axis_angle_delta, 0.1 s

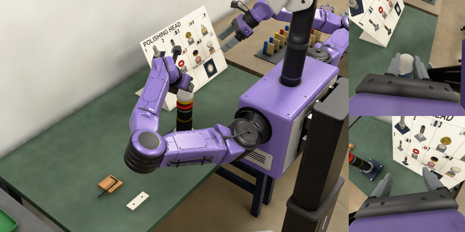R 452 -258 256, 54 45 -71, 64 -77 0, 80. L 392 68 254, 11 -69 -72, -99 -16 0, 35. Base. Camera -400 1154 1215, 47 -61 -63, -79 -62 1

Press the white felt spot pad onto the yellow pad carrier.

right position: -0.1 0.0 0.1
left position: -0.4 2.3 3.3; rotation: -0.53 0.83 0.14 0.1; gripper: 6.0
base: 0.0 0.0 0.0
